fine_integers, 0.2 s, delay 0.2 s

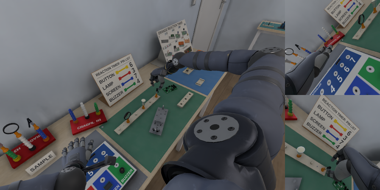R 450 -595 96, 0 0 -100, 100 0 0, 17, tips 15 24 124, 15 70 125, 6 43 74, -10 40 66, -22 39 59. L 403 -91 51, 9 -4 -99, -92 38 -10, 29, tips 56 -104 74, 26 -143 97, 4 -153 102, -18 -145 98, -40 -123 85. Base. Head -50 42. Camera 104 -64 602, 48 -56 -67, -76 -65 0
44971,-59488,9644,22226,22169,34,1698,1537,2448,12431,1487,6978,12546,646,4312,7369,-965,4038,6554,-2153,3866,5949,40325,-9149,5121,-17189,25601,-1303,2946,5571,-10379,7399,2649,-14333,9661,428,-15317,10202,-1774,-14498,9758,-3983,-12306,8502,0,0,0,-8672,7403

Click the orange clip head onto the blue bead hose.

44553,-60374,9527,22405,22027,-14,1690,1522,2445,12427,1470,6931,12542,640,4328,7378,-970,4043,6538,-2125,3872,5866,40339,-9131,5105,-17189,25602,-1302,2957,5654,-10418,7415,2682,-14333,9709,445,-15307,10204,-1760,-14464,9788,-3995,-12331,8471,12,0,1,-8668,7401
